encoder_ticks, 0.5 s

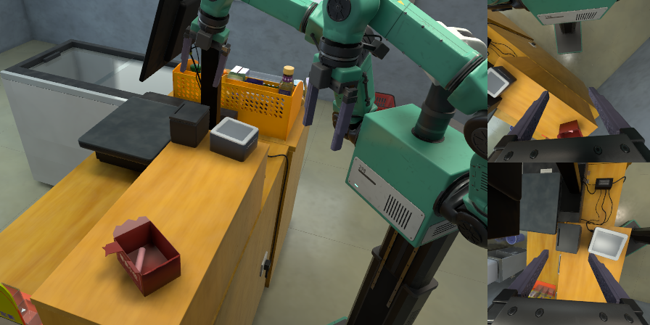R joints 154 -14 114 77 25 87 78, 422 -411 214, 8 -27 -96, -70 67 -25, 80. L joints 156 5 -98 70 153 -110 71, 330 -30 251, 0 0 -100, 0 100 0, 80. Torso joints 915. Camera 767 446 628, -40 -70 -60, -89 45 7
3802,1885,3342,2923,2336,3039,2938,80,3819,2108,930,2839,3794,797,2859,80,915

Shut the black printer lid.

done
